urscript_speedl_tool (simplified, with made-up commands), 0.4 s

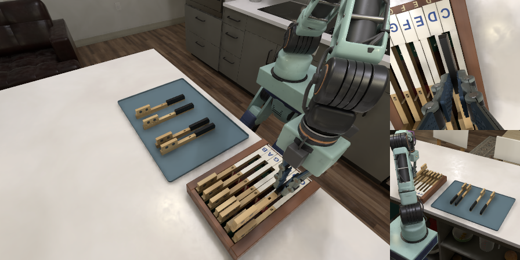R 212 442 242, 0 100 0, 56 0 -83, 10. Base. Camera 562, 0 72 69, 100 1 0

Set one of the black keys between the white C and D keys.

speedl(in_tool([-0.001, 0.004, 0.031, 0.00, 0.00, 0.02]), a=5)
rq_move(255)
set_base([0.000, 0.000, 0.000])
